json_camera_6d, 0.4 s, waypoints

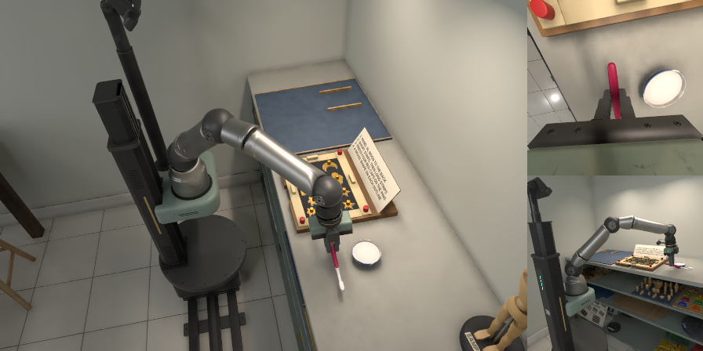R 197 206 1129, 17 74 65, 98 -17 -6, 13. Base. Camera 1010, -8 -70 -71
{"arm": {"position": [0.197, 0.206, 1.129], "rotation": [-0.067, -0.649, 0.757, 0.983, -0.174, -0.062], "gripper": 0.013}, "base": [0.000, 0.000, 0.000]}

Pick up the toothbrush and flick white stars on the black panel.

{"arm": {"position": [0.220, 0.181, 1.106], "rotation": [0.120, -0.786, 0.606, 0.943, -0.100, -0.317], "gripper": 0.000}, "base": [0.000, 0.000, 0.000]}
